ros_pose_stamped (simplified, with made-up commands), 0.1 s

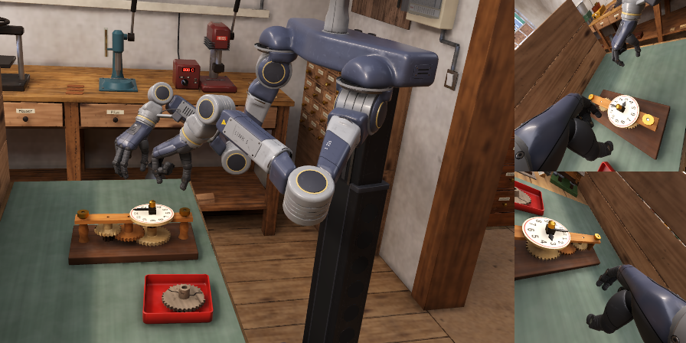R 478 -279 144, 0 0 -100, 90 44 0, 55, tips 15 12 125, 24 81 125, 6 82 125, -10 40 66, -21 39 60. L 461 10 230, 0 0 -100, -67 75 0, 32, tips 15 -15 125, 15 -79 125, 6 -44 74, -9 -40 66, -21 -39 59. Base. Camera 870 1187 777, -44 -81 -38, -89 45 9
right_pose: {position: {x: 0.4778, y: -0.2790, z: 0.1440}, orientation: {x: 0.530, y: 0.848, z: 0.000, w: 0.000}}
right_gripper: {position: 0.0549}
right_thumb: {thumb_x: 0.0150, thumb_y: 0.0118, thumb_z: 0.1246}
right_index: {index_x: 0.0239, index_y: 0.0814, index_z: 0.1255}
right_middle: {middle_x: 0.0061, middle_y: 0.0819, middle_z: 0.1254}
right_ring: {ring_x: -0.0097, ring_y: 0.0401, ring_z: 0.0657}
right_little: {little_x: -0.0214, little_y: 0.0388, little_z: 0.0595}
left_pose: {position: {x: 0.4615, y: 0.0098, z: 0.2297}, orientation: {x: -0.356, y: 0.934, z: 0.000, w: 0.001}}
left_gripper: {position: 0.0318}
left_thumb: {thumb_x: 0.0148, thumb_y: -0.0145, thumb_z: 0.1247}
left_index: {index_x: 0.0150, index_y: -0.0791, index_z: 0.1252}
left_middle: {middle_x: 0.0061, middle_y: -0.0436, middle_z: 0.0743}
left_ring: {ring_x: -0.0095, ring_y: -0.0402, ring_z: 0.0663}
left_little: {little_x: -0.0215, little_y: -0.0392, little_z: 0.0594}
base: {forward: 0.0000, left: 0.0000, turn_left: 0.000}

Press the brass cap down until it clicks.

finished: true
